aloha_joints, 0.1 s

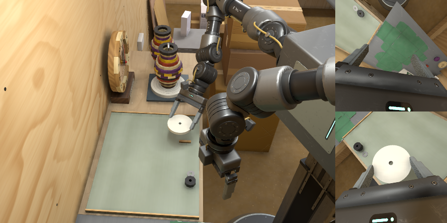R joints 34 91 -93 135 10 -22 -120, 346 -374 128, 61 36 -71, 51 -86 0, 91. L joints 145 0 -135 110 -31 39 -161, 453 59 396, 0 0 -100, 0 100 0, 110. Torso joints 914. Base. Camera 741 461 1091, -26 -66 -70, -93 37 0
[2.539, -0.007, -2.362, 1.922, -0.535, 0.687, -2.814, 1.00, 0.589, 1.587, -1.618, 2.352, 0.169, -0.390, -2.092, 0.83, 0.914, 0.000, 0.000, 0.000]

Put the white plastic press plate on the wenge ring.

[2.540, -0.006, -2.362, 1.923, -0.535, 0.686, -2.814, 1.00, 0.595, 1.749, -1.588, 2.338, 0.128, -0.224, -2.038, 0.73, 0.914, 0.000, 0.000, 0.000]
